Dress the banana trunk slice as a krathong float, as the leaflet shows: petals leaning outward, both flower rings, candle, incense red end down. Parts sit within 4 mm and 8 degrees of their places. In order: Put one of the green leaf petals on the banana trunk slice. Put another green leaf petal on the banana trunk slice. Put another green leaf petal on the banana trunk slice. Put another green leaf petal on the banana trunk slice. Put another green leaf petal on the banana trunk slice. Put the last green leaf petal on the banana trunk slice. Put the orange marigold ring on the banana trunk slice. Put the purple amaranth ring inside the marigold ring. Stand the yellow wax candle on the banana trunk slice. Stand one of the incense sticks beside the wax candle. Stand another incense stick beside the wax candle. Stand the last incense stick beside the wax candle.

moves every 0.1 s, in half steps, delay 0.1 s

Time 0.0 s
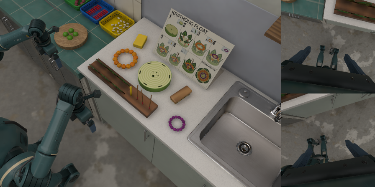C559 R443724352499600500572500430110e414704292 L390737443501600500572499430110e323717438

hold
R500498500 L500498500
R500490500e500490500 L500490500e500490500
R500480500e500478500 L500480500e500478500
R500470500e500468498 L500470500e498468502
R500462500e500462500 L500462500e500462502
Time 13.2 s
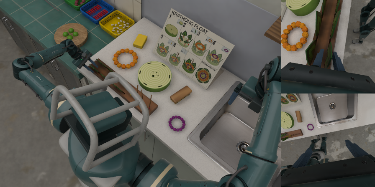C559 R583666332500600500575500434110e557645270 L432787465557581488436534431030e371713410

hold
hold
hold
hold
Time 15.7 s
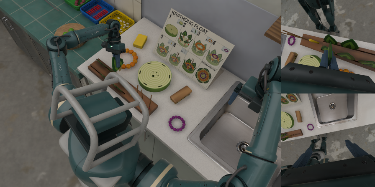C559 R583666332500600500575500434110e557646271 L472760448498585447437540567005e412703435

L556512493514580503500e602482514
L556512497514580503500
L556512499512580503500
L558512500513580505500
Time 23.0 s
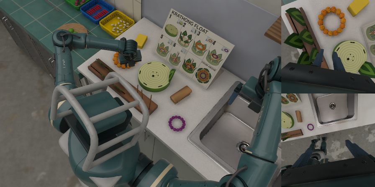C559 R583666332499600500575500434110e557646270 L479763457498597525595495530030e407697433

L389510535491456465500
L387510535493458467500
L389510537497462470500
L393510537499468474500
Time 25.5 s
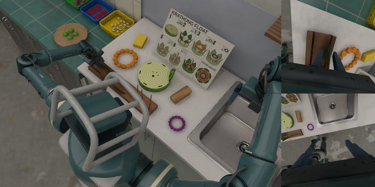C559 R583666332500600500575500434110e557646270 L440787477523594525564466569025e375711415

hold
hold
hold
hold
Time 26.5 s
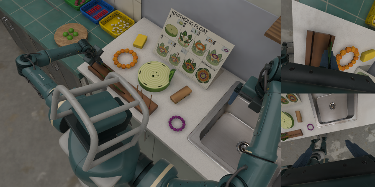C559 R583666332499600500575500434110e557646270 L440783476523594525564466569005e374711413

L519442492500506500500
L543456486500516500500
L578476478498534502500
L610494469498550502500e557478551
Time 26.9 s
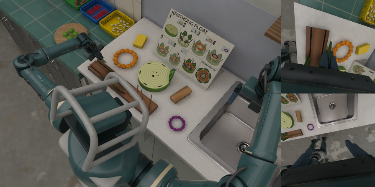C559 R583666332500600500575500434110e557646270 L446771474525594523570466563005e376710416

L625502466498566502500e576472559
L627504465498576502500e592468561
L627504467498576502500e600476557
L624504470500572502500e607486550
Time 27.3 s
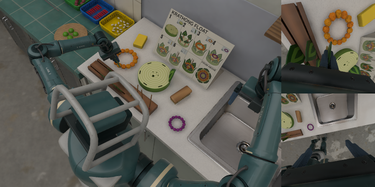C559 R583666332500600500575500434110e557646270 L474772467530595507593469521005e396704429

L610510473500556502500
L591512481500538502500
L557514488500520500500
L526512495500508500500
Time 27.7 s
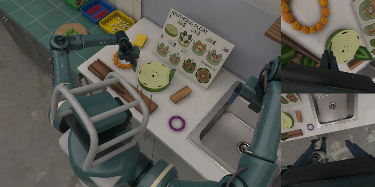C559 R583666332500600500575500434110e557645270 L496774462529596495595471485005e414703436

L508508499
hold
hold
hold
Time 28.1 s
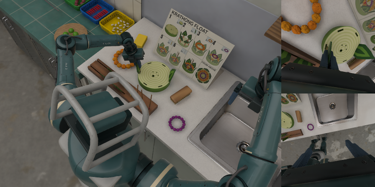C559 R583666332500600500575500434110e557645270 L498775461529596495594471483005e416704436

L500502500
L500506500
L500510502
L502510502
L502510500
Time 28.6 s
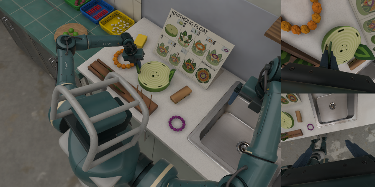C559 R583666332499600500575500434110e557645270 L498777462529596495594471483005e416705436

L500512500
L498512500
L500512500
L500510500
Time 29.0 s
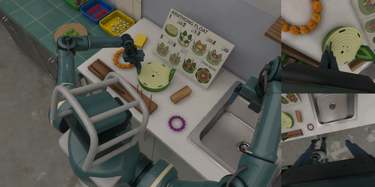C559 R583666332499600500575500434110e557645270 L498779461529596495594471483005e417706436

L500510500
L500510500
L500512500
L500512500
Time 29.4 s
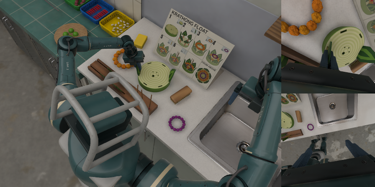C559 R583666332500600500575500434110e557645270 L498782462529596495594471483005e417707436

L500510500
L500510500
L500510500
L500510500
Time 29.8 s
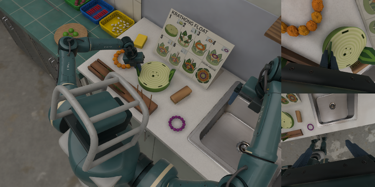C559 R583666332500600500575500434110e557645270 L498784462528596495594471483005e418708436

hold
hold
L500502502500500500500
hold
hold
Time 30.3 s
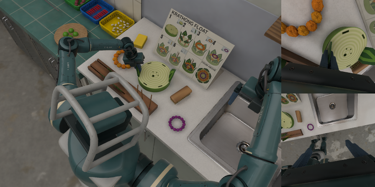C559 R583666332500600500575500434110e557645270 L498784462529596495594471483005e417708436

hold
hold
L500500500
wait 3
L500500500500500500514
hold
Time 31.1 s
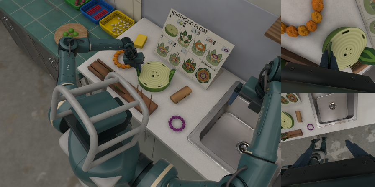C559 R583666332499600500575500434110e557645270 L498784462529596495594471483009e417708436

hold
hold
L498496500
L494482501
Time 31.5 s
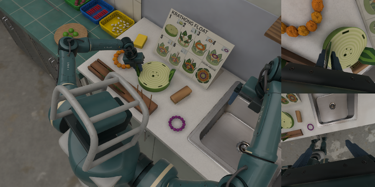C559 R583666332499600500575500434110e557645270 L498784462529596495594471483019e417708436

L488462501
L482438502
L474422501500500500511
L469414495498498500500
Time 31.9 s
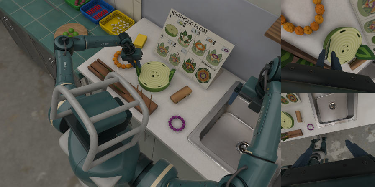C559 R583666332499600500575500434110e557645270 L494772462529596495594471483020e411704435

L463418475496488500500
L450428443490466499500
L440444415485446495500
L434460404481432494500
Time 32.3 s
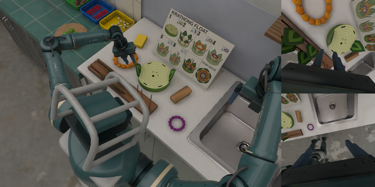C559 R583666332499600500575500434110e557645270 L484756451532595497595468508030e395701429

L427484407479424492500
L418520424481424488500
L416550442485434487500
L426568461489452491500e421550411
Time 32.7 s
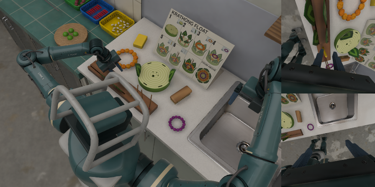C559 R583666332499600500575500434110e557645270 L467759434540592504573465559030e372711412

L448568477493470495500e447536433
L479548490
L496530496498498500500
hold
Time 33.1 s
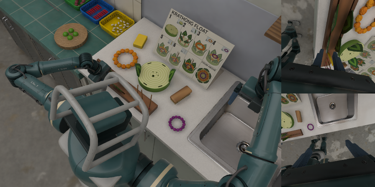C559 R583666332499600500575500434110e557645270 L460770431542591507564466569030e366715403

hold
hold
L506516501
L515534505
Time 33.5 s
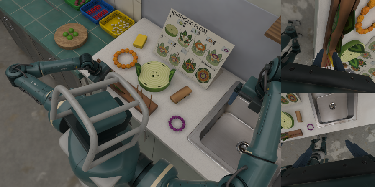C559 R583666332500600500575500434110e557645270 L460771431542591507564466569030e366715404

L518546504
L522550504
L522552504
L522548502
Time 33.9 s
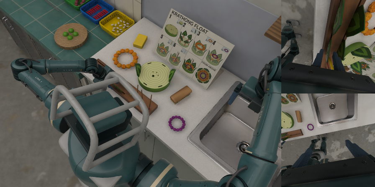C559 R583666332500600500575500434110e557645270 L465782432542591506564466569030e372712412

L516536502
L510522501
L504510500
hold
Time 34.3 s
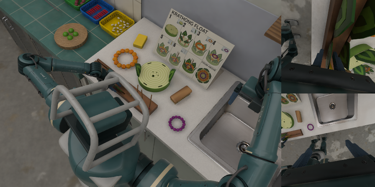C559 R583666332500600500575500434110e557645270 L468788432542591507564466569030e376711416

L500500500
L500500500500500500470
hold
hold
hold
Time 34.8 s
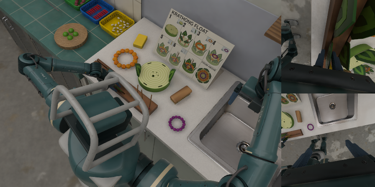C559 R583666332500600500575500434110e557645270 L468788432542591507564466569013e376711416

hold
L498500498498500500500
hold
hold
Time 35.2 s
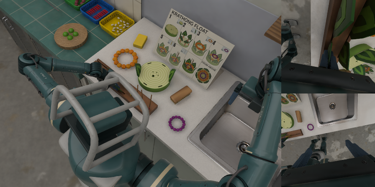C559 R583666332499600500575500434110e557645270 L468788432542591506563466569005e376711416

L498490498
L498474498
L498454498500500500500
L498440498
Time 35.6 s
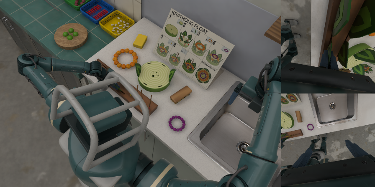C559 R583666332499600500575500434110e557645270 L467784432542591506564466569005e374711414

L498430498
L500424498
L506412499498498502500
L520404500496498504500
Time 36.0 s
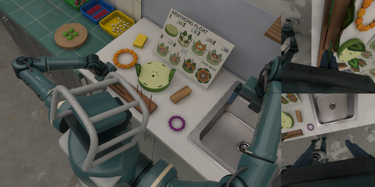C559 R583666332500600500575500434110e557645270 L467768431542591506563466570005e372711411

L555428507496496504500
L588466518496496504500
L609504522496496502500
L613530523498496502500e617462567
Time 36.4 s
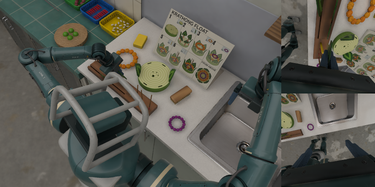C559 R583666332500600500575500434110e557645270 L481755434539592505563470572005e389704425

L609548522e614474553
L598558521e606496540
L568570513e575512525
L537570508
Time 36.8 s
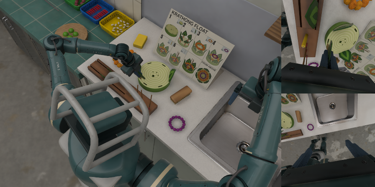C559 R583666332500600500575500434110e557645270 L504766438537593504562472573005e411701435

L513554505
L502530502
L500514500
hold
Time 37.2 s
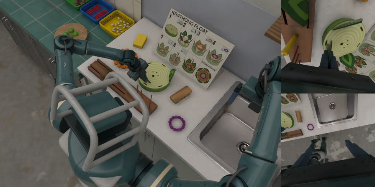C559 R583666332500600500575500434110e557645270 L507776439538592505562471573005e414704436

hold
hold
L498502500
L498506500
L500510500
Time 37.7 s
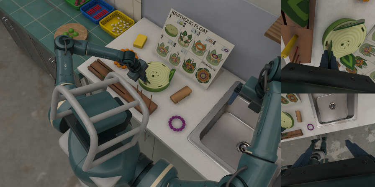C559 R583666332500600500575500434110e557645270 L507777439538592505562471573005e414704436

L500512500
L500512500
L500510500
L500510500
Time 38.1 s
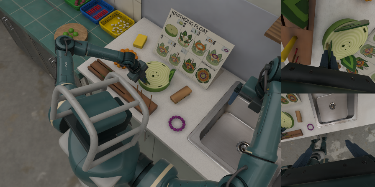C559 R583666332500600500575500434110e557645270 L507779439538592505562471573005e415705436

L498512500
L498512500
L500510500
L500510500500500500500
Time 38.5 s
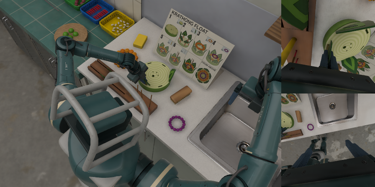C559 R583666332500600500575500434110e557645270 L507782439538592505562471573005e415706436

L500510500
L500512500
L500512500
L500510500
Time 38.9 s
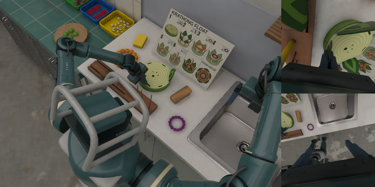C559 R583666332500600500575500434110e557645270 L507784439538592505562471573005e415707436

L500510500
L500508500
hold
hold
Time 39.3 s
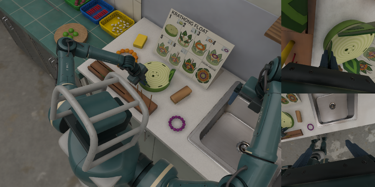C559 R583666332500600500575500434110e557645270 L507785439538592505562470573005e416708436

L500500500500500500500
hold
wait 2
L500500500500500500514
hold
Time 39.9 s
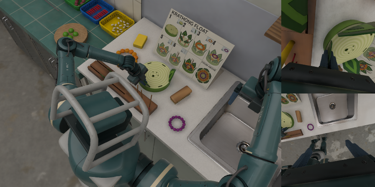C559 R583666332499600500575500434110e557645270 L507785439538592505562470573009e415708436

hold
hold
hold
L496492500
L490478499
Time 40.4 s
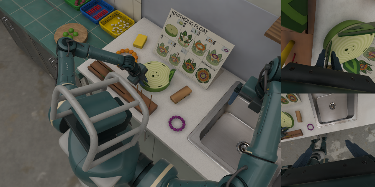C559 R583666332499600500575500434110e557645270 L506785439538592505562470573019e415708436

L482456498
L472434497500500500511
L463420496500500502500
L459414496504500504500
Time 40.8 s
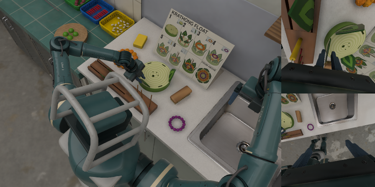C559 R583666332499600500575500434110e557645270 L500771438538592505562470573029e406704434

L437432496515496511500
L407464499528494521500
L394500500528494523500
L400528500518496516500
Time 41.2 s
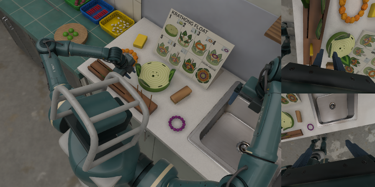C559 R583666332499600500575500434110e557645270 L483762438527594522563466570030e393703428

L428536499507498507500
L460530500
L484518500
L496508500
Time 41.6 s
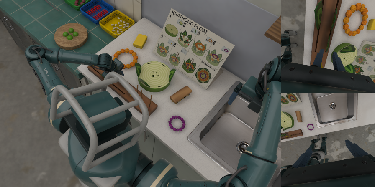C559 R583666332499600500575500434110e557645270 L472768438524594525564466569030e385707423

hold
hold
L500502502
L503516506
L505534510
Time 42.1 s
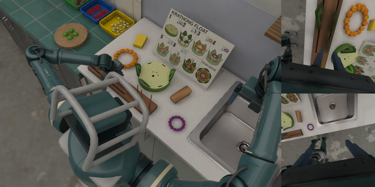C559 R583666332500600500575500434110e557645270 L472769438523594525563466569030e385707423

L509546513e521500512
L513552515e522498516
L513554515e528502517
L511550513
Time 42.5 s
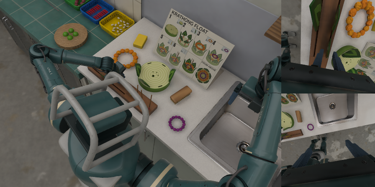C559 R583666332500600500575500434110e557645270 L474780441523594525564466569030e390707427

L509536509
L507524505
hold
L500502502
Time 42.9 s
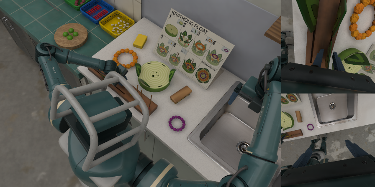C559 R583666332500600500575500434110e557645270 L476787443523594525564466569030e393708428

hold
L500500500500500500470
hold
hold
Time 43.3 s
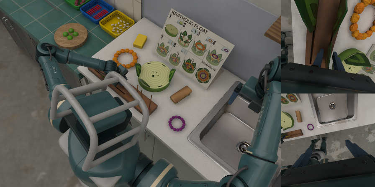C559 R583666332500600500575500434110e557645270 L476787443523594525564466569021e393708428

hold
hold
hold
hold
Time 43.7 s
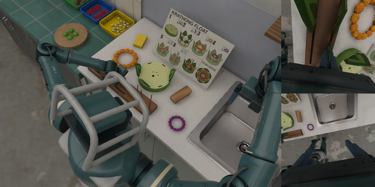C559 R583666332499600500575500434110e557645270 L476787443523594525564466569005e393708428

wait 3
L498488500
L498472498
L498450498
L498436498
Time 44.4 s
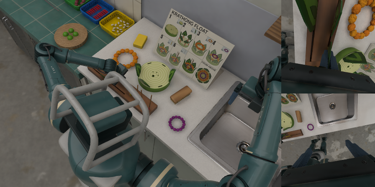C559 R583666332499600500575500434110e557645270 L476781443523594525563466569005e391707427

L504428500500498500500
L514426503500490500500
L548432513500476502500e557462527
L581440526498462502500
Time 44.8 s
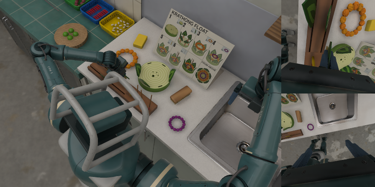C559 R583665332500600500575500434110e557645270 L480765444521594526557466575005e395702429

L606456534498446502500
L615476529498436502500
L620494510498430502500
L619510488498428500500e667488500
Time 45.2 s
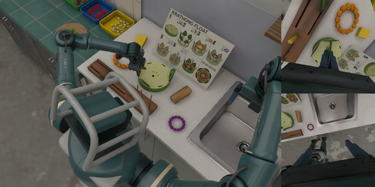C559 R583666332500600500575500434110e557645270 L504759449505595530518469593005e428695436

L609530461500432500500e653502485
L593548443500438498500e636518475
L571560443498452498500e602530474
L548560455498468498500e572538479
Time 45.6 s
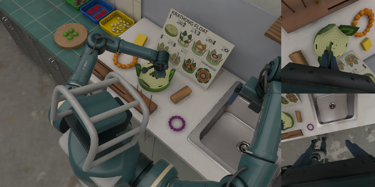C559 R583666332500600500575500434110e557645270 L525768439492596528475471592005e457698431

L526546473500484498500
L509530489
L502514498500500500500
L500504500
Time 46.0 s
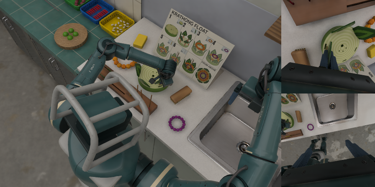C559 R583666332500600500575500434110e557645270 L529775435490596528468471590005e463702430

hold
hold
L498502500
L498506500
L498510498
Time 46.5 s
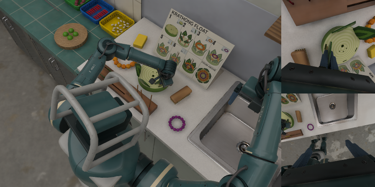C559 R583666332500600500575500434110e557645270 L528776435490596528468471590005e463702430

L498510498
L500512500
L500512500
L500512500
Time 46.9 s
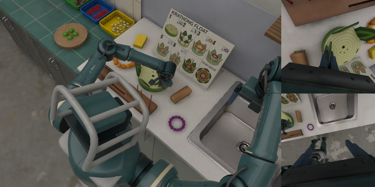C559 R583666332499600500575500434110e557645270 L528778435490596528468471590005e463704430

L500510500
L500510500
L500510500
L500510500
